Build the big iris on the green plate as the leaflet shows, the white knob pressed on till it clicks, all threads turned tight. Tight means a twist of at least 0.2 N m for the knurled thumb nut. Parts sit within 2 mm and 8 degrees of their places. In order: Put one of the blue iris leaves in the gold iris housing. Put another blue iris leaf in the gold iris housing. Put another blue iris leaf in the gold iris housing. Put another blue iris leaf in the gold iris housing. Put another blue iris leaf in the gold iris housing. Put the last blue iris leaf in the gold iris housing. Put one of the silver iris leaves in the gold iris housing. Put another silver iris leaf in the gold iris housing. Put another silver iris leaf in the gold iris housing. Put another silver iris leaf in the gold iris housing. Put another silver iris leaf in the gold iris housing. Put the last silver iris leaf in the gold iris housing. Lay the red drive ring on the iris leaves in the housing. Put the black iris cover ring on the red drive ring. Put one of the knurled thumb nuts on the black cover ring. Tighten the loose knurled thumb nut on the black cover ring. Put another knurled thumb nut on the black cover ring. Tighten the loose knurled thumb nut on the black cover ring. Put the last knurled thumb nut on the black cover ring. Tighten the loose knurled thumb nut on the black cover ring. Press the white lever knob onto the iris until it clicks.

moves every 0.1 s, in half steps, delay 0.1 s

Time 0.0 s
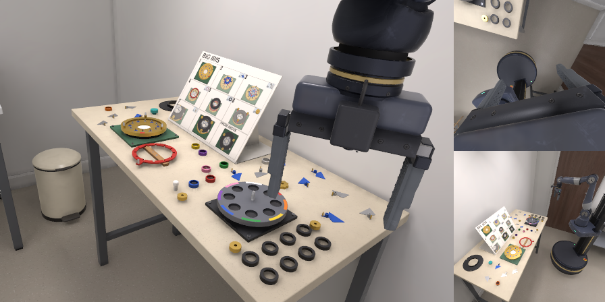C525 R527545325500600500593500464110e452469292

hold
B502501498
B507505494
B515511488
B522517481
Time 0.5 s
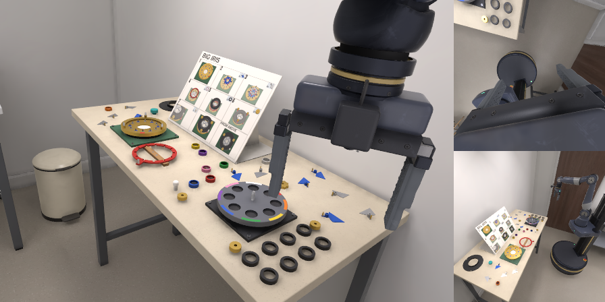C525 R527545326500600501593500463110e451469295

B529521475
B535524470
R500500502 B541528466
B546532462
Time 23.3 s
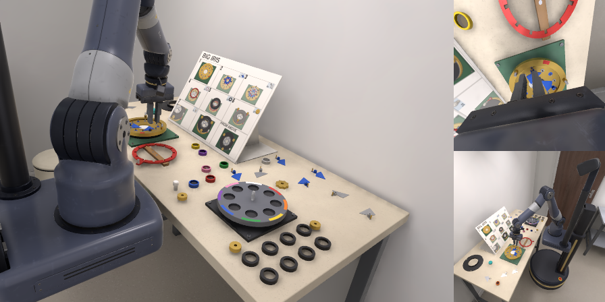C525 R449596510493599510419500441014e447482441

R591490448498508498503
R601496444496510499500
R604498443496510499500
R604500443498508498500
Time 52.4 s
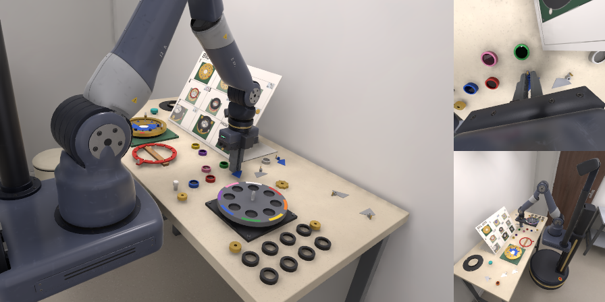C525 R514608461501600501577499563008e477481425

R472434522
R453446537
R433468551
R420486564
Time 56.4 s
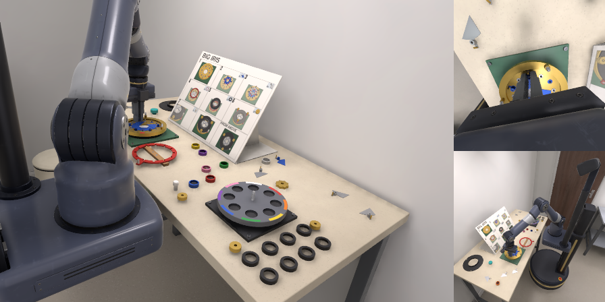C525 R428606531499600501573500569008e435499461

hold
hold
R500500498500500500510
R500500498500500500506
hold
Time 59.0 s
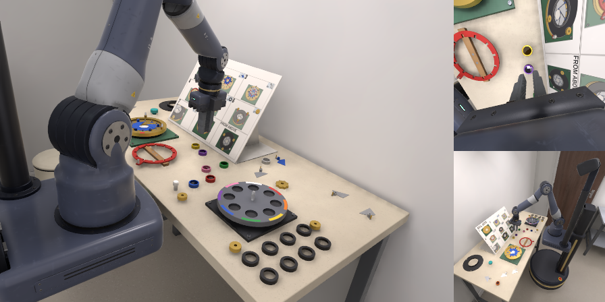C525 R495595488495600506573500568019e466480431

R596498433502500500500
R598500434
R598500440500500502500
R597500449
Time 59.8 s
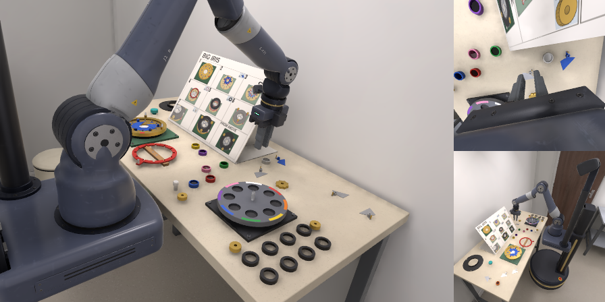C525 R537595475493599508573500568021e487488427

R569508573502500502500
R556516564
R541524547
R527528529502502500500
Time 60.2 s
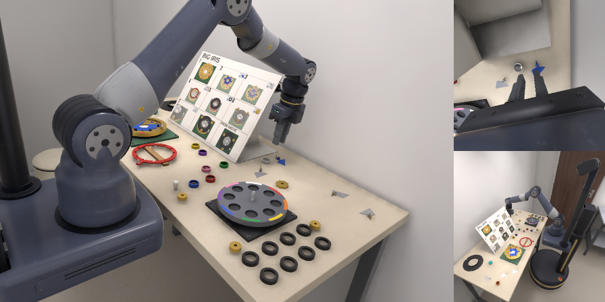C525 R550598489492599508573500568021e497501436

R511524514
R503516503
R498508498
hold
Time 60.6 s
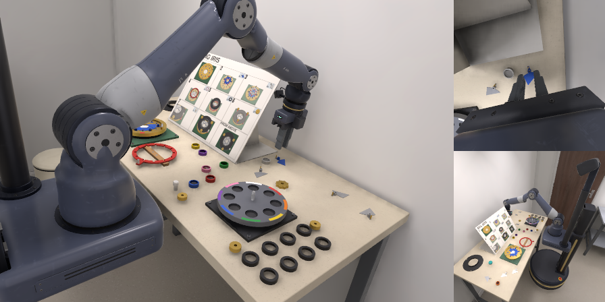C525 R551602491492599509573500568021e499505437

hold
R500498498
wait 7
R498498498
hold
hold
hold
hold
hold
hold
R500514498
R498530498
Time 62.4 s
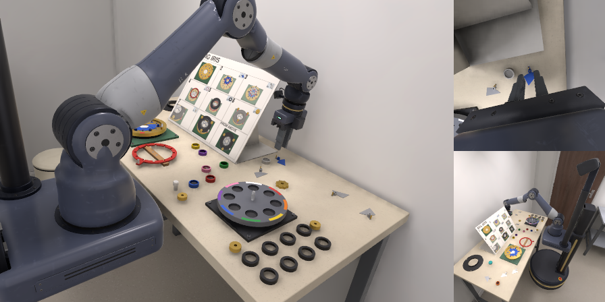C525 R551603491492599509573500568021e499505438

R498538498
R500534498
R500528498500500498500
R500518498
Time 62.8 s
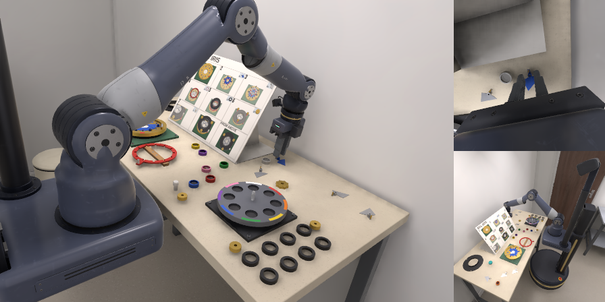C525 R551611491492599509573500568021e501508439

hold
hold
R500498498500500500479
hold
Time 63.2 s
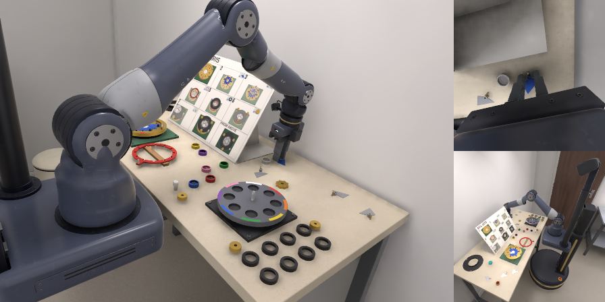C525 R551613491492599509573499568021e501509439

hold
hold
hold
hold
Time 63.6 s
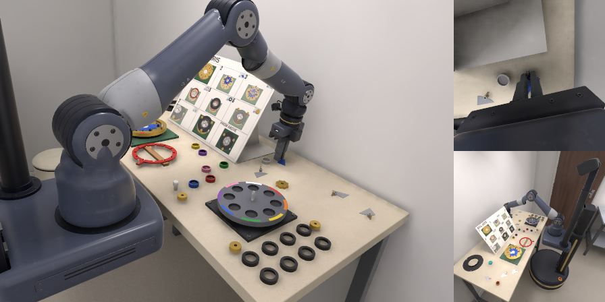C525 R551613490492599509573500568008e501509439

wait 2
R498486500
R498468498
R494446493500502500500
R489432486500504500500
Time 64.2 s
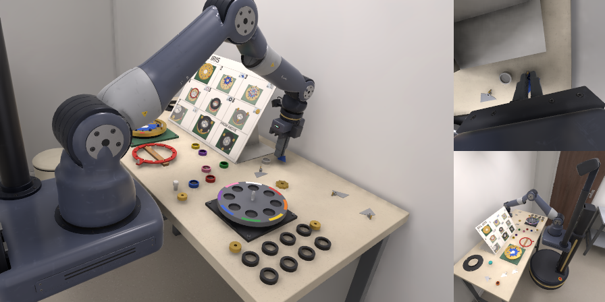C525 R551606490492599509574499567008e499505438

R475436469500508500500
R459448450498514500500
R441468433498520500500
R427486426498524500500
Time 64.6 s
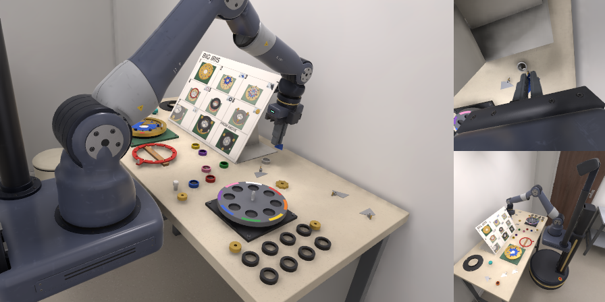C525 R542595480494599509580500560008e491492430

R417496444498528500500
R413498476498528500500
R406498512498528500500
R402498541500528500500
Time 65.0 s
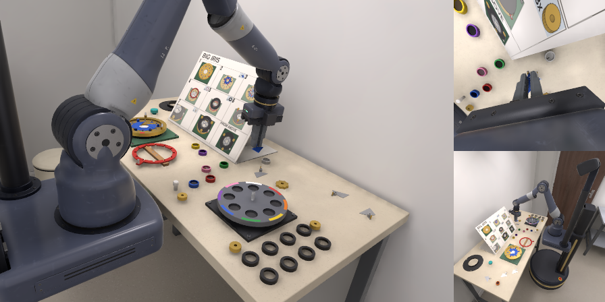C525 R523595474496599509591500541008e478482425

R403500562500526500500
R402500568500526500500
R400500570500528500500
R400498570500528500500
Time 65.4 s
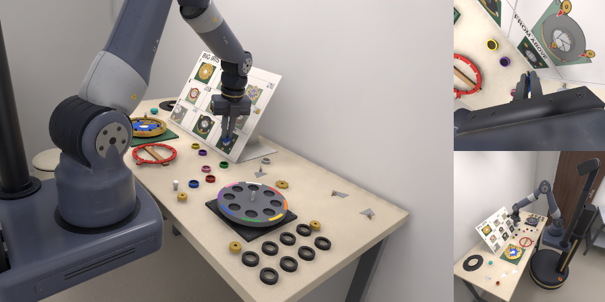C525 R501595489499600509598499521008e468480431

R403498572502528500500
R402500570502528500500
R400500570502528502500
R400498570502528502500
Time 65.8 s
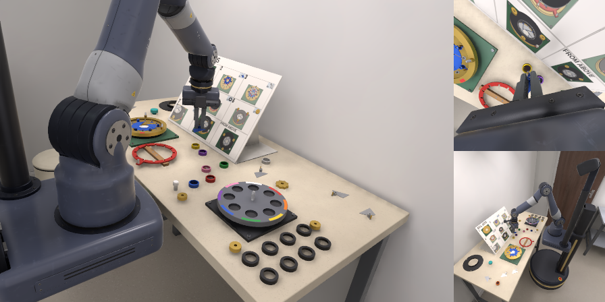C525 R479595505501599510600499500008e458482438

R402498570500528500500
R402500570502528500500
R402500570502528502500
R406500567502528502500
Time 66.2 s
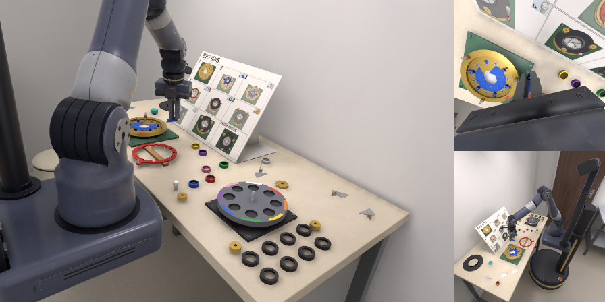C525 R457595520503599510598499479008e448486447

R414506559502524500500
R429514550502520500500
R450522535502514502500
R472528520502508502500
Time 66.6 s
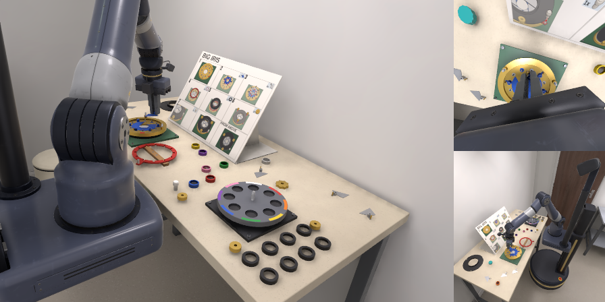C525 R441598532505599510593499464008e440493455

R488524509
R496516501
R502506498
R501502496
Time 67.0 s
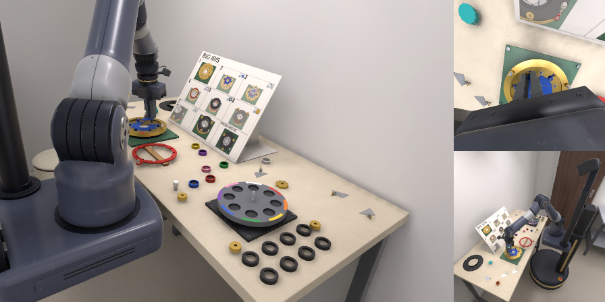C525 R440602533505599511593499463008e440495457

hold
hold
R500498498500502500500
hold
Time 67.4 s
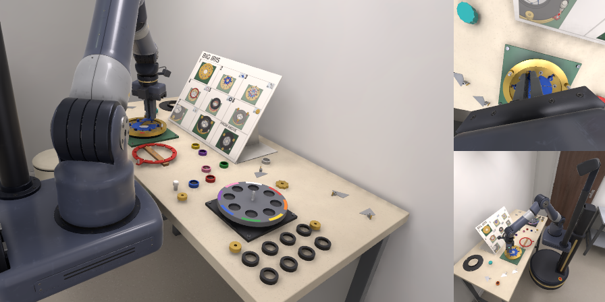C525 R439603533505599511593499462008e439495457

hold
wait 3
R504500499500498500500
R504502501
R502506502
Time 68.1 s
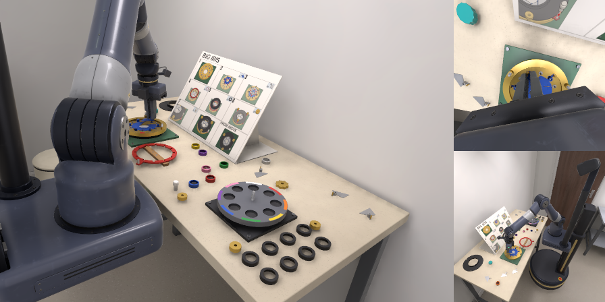C525 R440603533505599511593499463008e440496458

R500510500502500502500
R502510498
R502508498
R500506498
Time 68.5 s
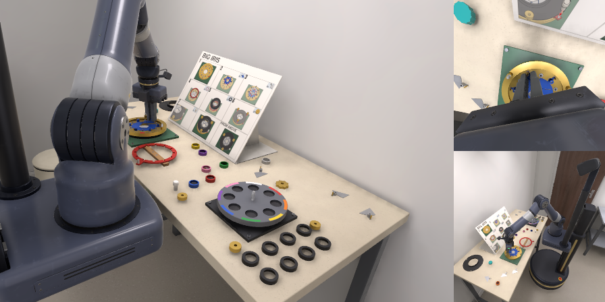C525 R440605533504599512593500463008e440496459

R500504498
hold
R502500498
hold
hold
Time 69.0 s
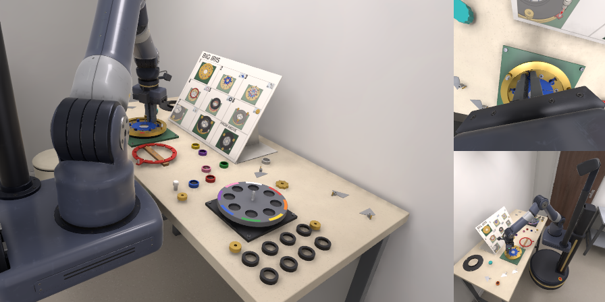C525 R440606533504599512593500463008e440497459

R500498498500500500510
R500498498500500500506
hold
hold
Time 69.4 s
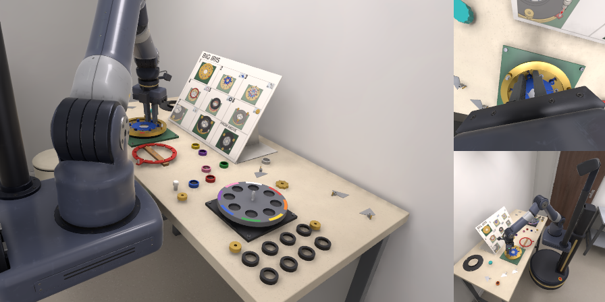C525 R440606533504599512593500463014e440497459

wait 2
R502494498
R502486498
R507470494
R514456489500502500500
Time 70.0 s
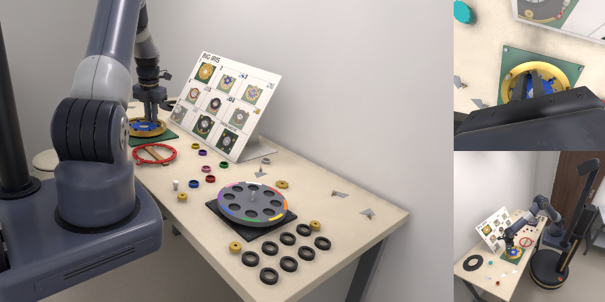C525 R440604533504599511593500463014e440495457

R531454473500506500500
R552460456498508500500
R573476439498510502500
R589488428498512502503
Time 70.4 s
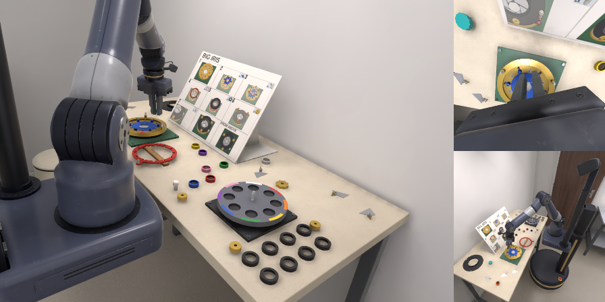C525 R449595526504599511591501459014e445488449

R594496425498514502500
R596498422498514502500
R596498422496514501500
R594498423496514501500
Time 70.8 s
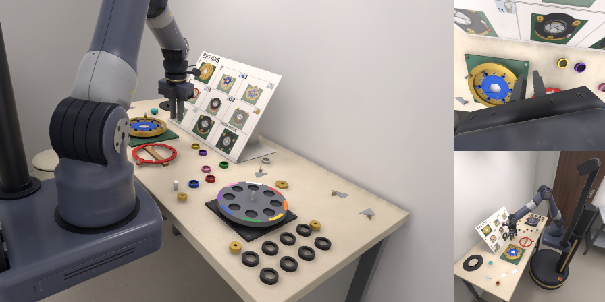C525 R470595510503600509586502450017e455482440

R596498420498514500500
R596498420498514502500
R596498422498514502503
R598498422498514500500
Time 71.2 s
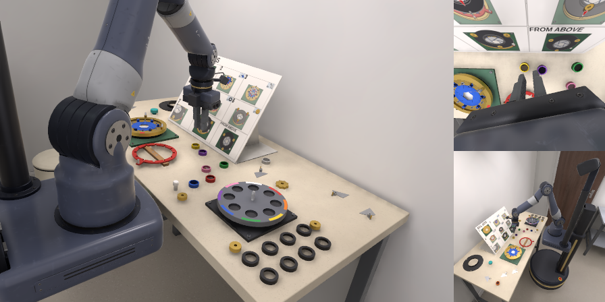C525 R491595493502600508580503440017e463479431

R596500422496514501500
R597500426496514501500
R602498431498514500500
R605498435498514500500
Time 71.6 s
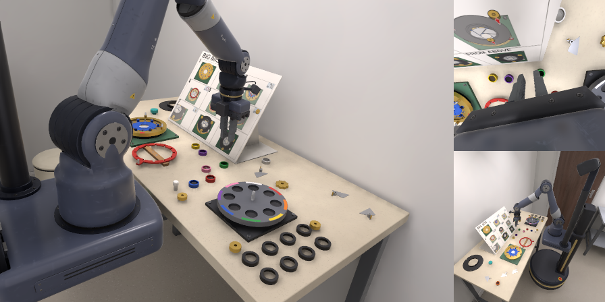C525 R513595477502600506574503432020e473479425

R608500440496514501500
R612500448496514501500
R612500452498514500500
R612498452498514500500
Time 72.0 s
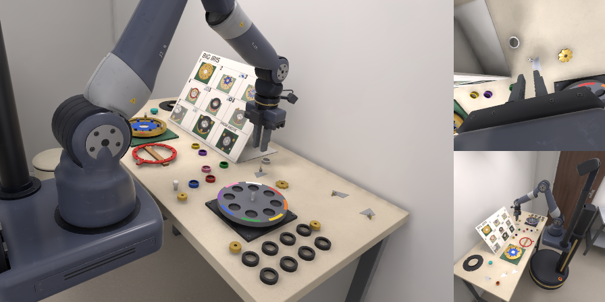C525 R537595465501600504566502425020e486485422

R612498450498514498500
R612500450498514498500
R612500450496516501500
R608500452496514501503
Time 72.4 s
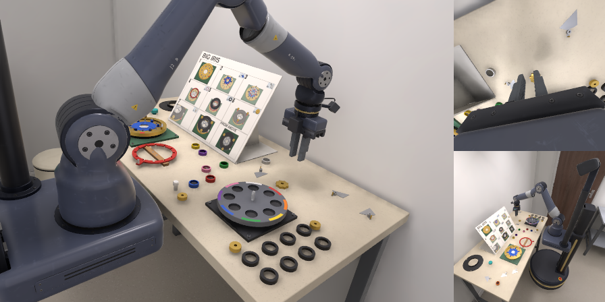C525 R562594454500600502557501418020e500494419

R599506456498512498500
R584514464500510498500
R560522473500508500500
R537528482
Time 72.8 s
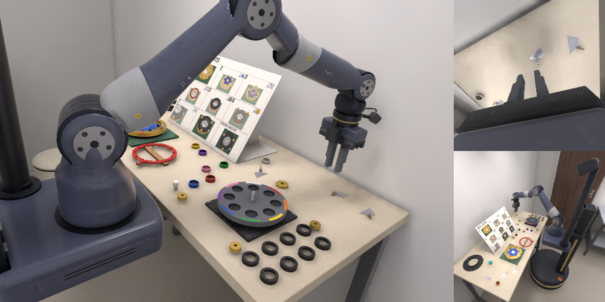C525 R583597446500600500550500413023e512506417

R517526492500502498500
R503518497
R498508500
hold
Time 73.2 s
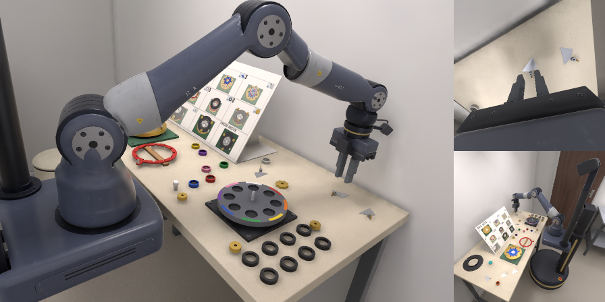C525 R587602444500600500548500412023e514509417

hold
hold
hold
R489514494
R482530492
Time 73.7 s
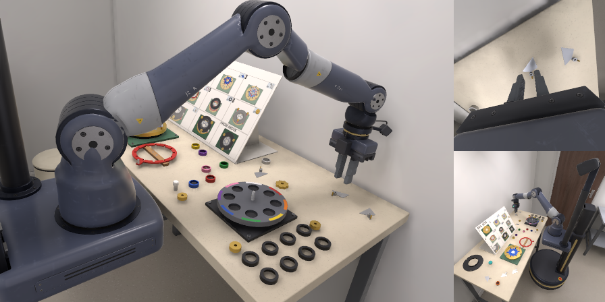C525 R586603444500600500548500412023e514509417

R484538491498502500500
R489538494
R493530497500500500500
R497518497
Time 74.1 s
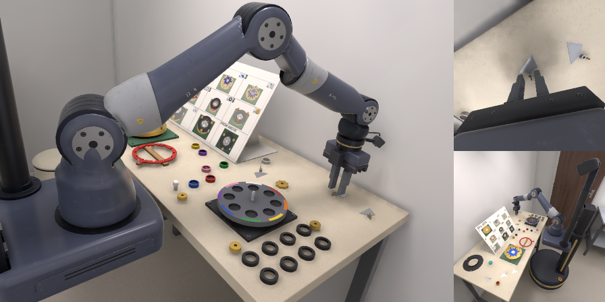C525 R583611443500600499548499412023e515511417

hold
hold
R498498500500500500477
hold
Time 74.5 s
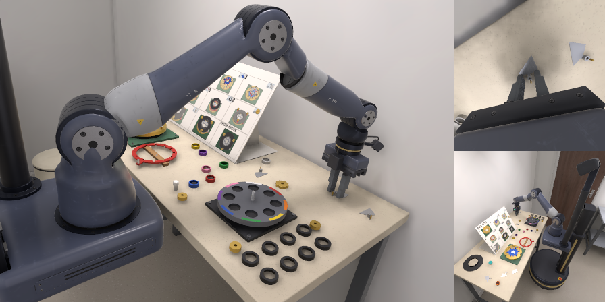C525 R583612442500600500548500412018e515511417

hold
hold
hold
hold
R498486498
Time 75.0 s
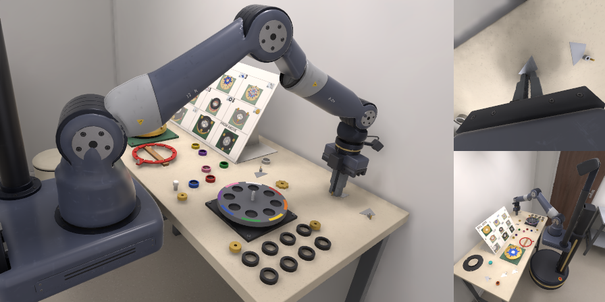C525 R583612443500600499548500412008e515511417

R498468498
R494446501
R485434505500502500500
R464436516500506500500
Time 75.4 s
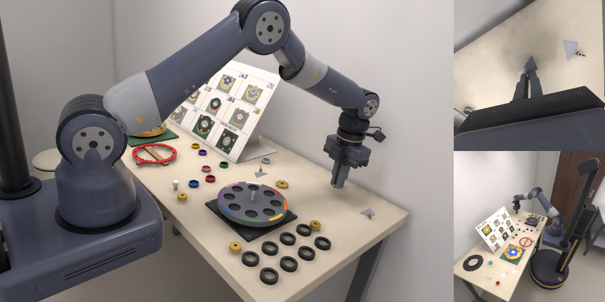C525 R582602443500600500547499412008e511505416

R442446525500508500500
R417466534500512500500
R399486542500516502500
R393496545500516502500
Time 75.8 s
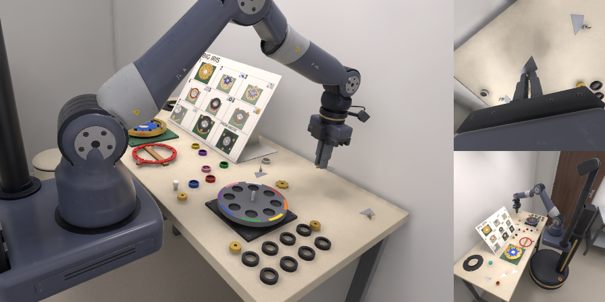C525 R565595450500600500539500408008e500493419

R391498546500516500500
R389498546500516500500
R389498546500516502500
R390498548500516502500
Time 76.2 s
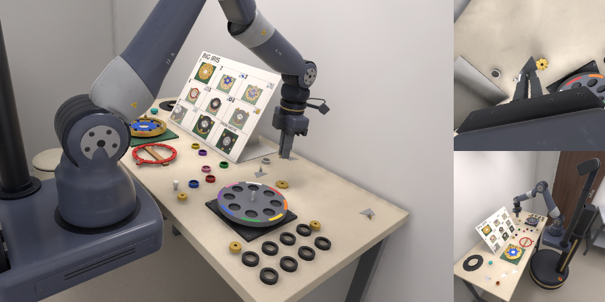C525 R541595461500600499527499404008e486485422

R390498548500516500500
R389498546500516500500
R389498546500516500500
R392500548500516502500
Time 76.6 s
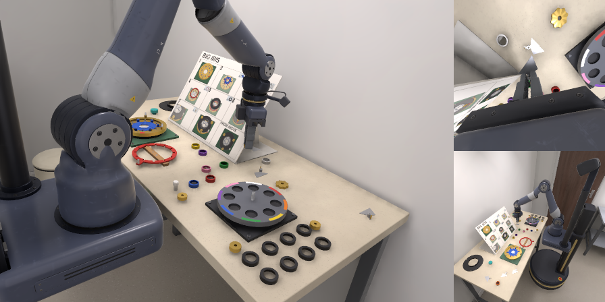C525 R516595471501600499515499401008e473480425

R392500550500518502500
R393498553500518502500
R398498557502516500500
R400500560502516500500
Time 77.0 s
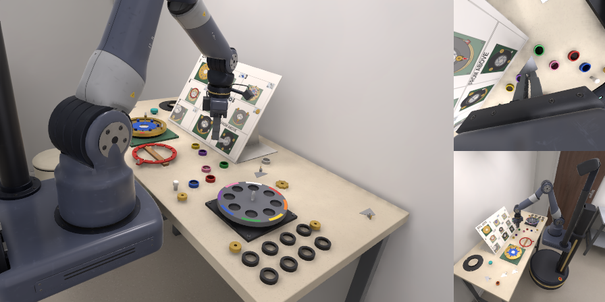C525 R493595483500600499502499400008e463478430

R399500564500516502500
R401498564500516502500
R401498564502516500500
R401500564500516500500
